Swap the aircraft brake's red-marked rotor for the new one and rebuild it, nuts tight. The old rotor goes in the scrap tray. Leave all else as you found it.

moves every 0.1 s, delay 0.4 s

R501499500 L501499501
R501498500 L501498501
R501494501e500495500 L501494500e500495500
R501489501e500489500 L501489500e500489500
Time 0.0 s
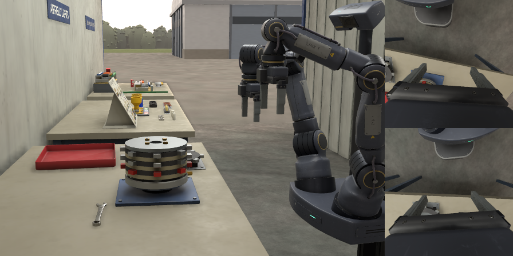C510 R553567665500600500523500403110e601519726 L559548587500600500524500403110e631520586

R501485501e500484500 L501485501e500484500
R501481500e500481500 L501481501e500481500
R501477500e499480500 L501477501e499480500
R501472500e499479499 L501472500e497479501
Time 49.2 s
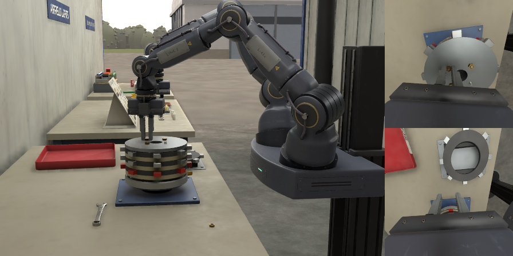C510 R466565669500600500600500510033e535472683 L464575612500600500600500500012e532485589

L501500499
L501500498500504500500
L501500498500524500500
L501499498500546500500
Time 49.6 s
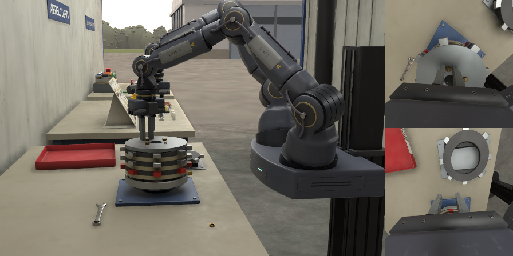C510 R466565669500600499600500510033e535472683 L464575613500600500581500559022e534486594

L501499499500556500500
L501499499500557500500
L502499499500556500500
L502499499501556500500
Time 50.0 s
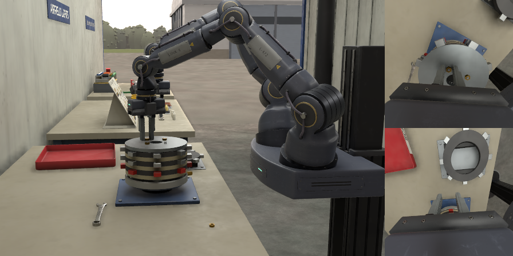C510 R466565669500600499600500510033e535472683 L464575612500600500593500536019e534486593

L501500499500556500500
L501500499500557500500
L501499500500558500500
L501499499500558500500
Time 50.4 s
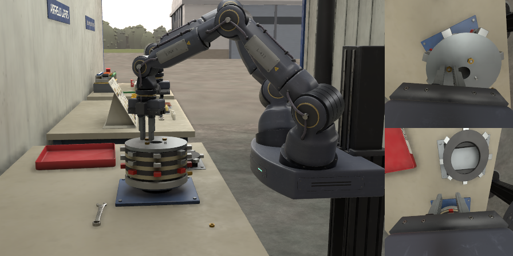C510 R466565669500600499600500510033e535472683 L464575612500600500588500452019e531484586

L501499499500557500500
L501499499500556500500
L501499499500557500500
L501499499500558500500
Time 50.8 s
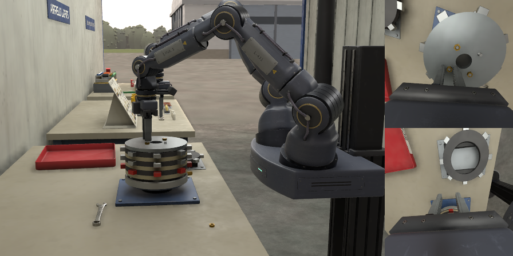C510 R466565669500600499600500510033e535472683 L464575613500600500520500402019e527484579

L502499499500556500500
L502499499500556500500
L501499499500558500500
L501500499500557500500
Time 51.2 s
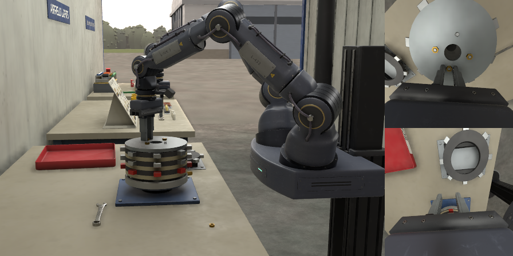C510 R466565669500600499600500510033e535472683 L464575613500600500437500422019e524485572

L501500499500556500500
L501499499500557500500
L501499499500558500500
L502500499500558500500
